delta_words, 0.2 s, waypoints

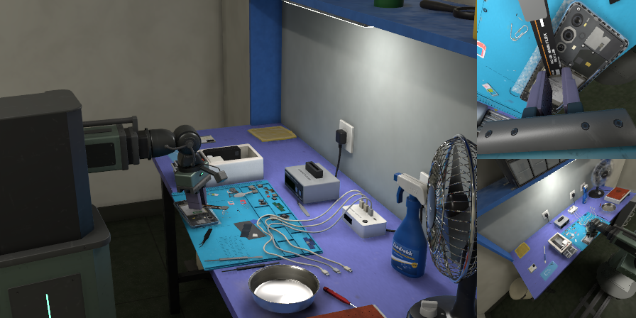R -122 723 1547, 12 99 3, -44 8 -89, 17. Camera 762, 0 36 93, 100 1 0

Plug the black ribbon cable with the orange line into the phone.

R left 13 away 24 tipaway 1 cw 15 tipleft 2 close 2
